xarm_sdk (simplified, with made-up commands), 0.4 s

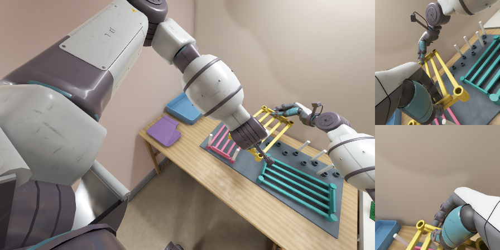R 899 -29 209, -4 80 -59, 100 -1 -9, 4, tips 22 45 153, 31 70 154, 6 70 154. L 591 16 218, 12 9 -99, -96 28 -9, 3, tips 21 -47 152, 29 -70 154, 6 -70 154. Base. Camera 143 45 760, 54 38 -75, 58 -82 0
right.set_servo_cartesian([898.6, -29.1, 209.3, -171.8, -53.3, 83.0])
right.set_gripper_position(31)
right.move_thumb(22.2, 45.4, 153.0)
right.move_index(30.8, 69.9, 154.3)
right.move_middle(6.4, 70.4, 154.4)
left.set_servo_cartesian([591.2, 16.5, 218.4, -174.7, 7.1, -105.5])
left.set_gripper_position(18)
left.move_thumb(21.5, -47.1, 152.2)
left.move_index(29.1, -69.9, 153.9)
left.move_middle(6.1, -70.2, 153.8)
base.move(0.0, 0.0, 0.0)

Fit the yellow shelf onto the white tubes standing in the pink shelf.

right.set_servo_cartesian([917.4, 50.7, 207.8, -171.7, -53.4, 94.3])
right.set_gripper_position(0)
right.move_thumb(24.7, 74.4, 141.2)
right.move_index(28.9, 53.0, 146.7)
right.move_middle(6.7, 60.2, 149.6)
left.set_servo_cartesian([604.7, 33.4, 215.4, -174.7, 7.1, -94.3])
left.set_gripper_position(0)
left.move_thumb(24.5, -72.4, 141.7)
left.move_index(28.9, -53.2, 147.0)
left.move_middle(6.8, -61.9, 150.0)
base.move(-0.1, 0.0, 0.0)
